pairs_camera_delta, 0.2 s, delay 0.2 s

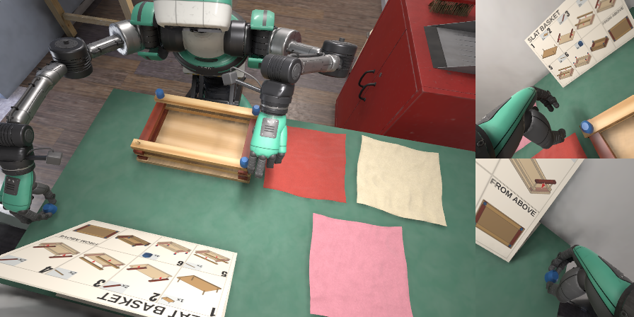R -505 131 661, -1 46 89, -24 86 -45, 19, tips 14 29 124, 24 63 125, 6 63 125, -10 42 56, -22 42 51. L 49 4 614, -1 48 87, 19 -86 48, 44, tips 15 -18 124, 24 -76 125, 6 -76 125, -10 -41 66, -22 -39 60. Base. Camera 1511, 1 -48 -88

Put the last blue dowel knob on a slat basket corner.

R: position x=+35 y=-49 z=-15 rotation rx=+0.1 ry=+0.1 rz=+0.0 grip=-14 thumb thumb_x=+1 thumb_y=+10 thumb_z=-3 index index_x=-1 index_y=-5 index_z=-2 middle middle_x=+0 middle_y=-4 middle_z=-1 ring ring_x=+0 ring_y=-1 ring_z=+0 little little_x=+0 little_y=+0 little_z=+0 | L: position x=+0 y=+0 z=+0 grip=+1 thumb thumb_x=+0 thumb_y=+0 thumb_z=+0 index index_x=+0 index_y=+0 index_z=+0 middle middle_x=+0 middle_y=+0 middle_z=+0 ring ring_x=+0 ring_y=+0 ring_z=-1 little little_x=+0 little_y=+0 little_z=+0
